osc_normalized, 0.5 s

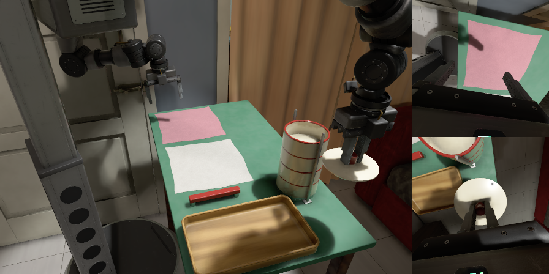R 398 -622 228, 0 0 -100, 93 -37 0, 20. L 331 105 121, 9 0 -100, 90 -42 8, 110. Base. Camera -169 -852 625, 49 68 -54, 80 -60 -1

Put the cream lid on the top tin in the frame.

[0.254, 0.424, 0.277, 0.000, 0.000, 0.000, 1.00, 0.000, 0.000, 0.000, 0.000, 0.000, 0.000, -1.00, 0.000, 0.000, 0.000]
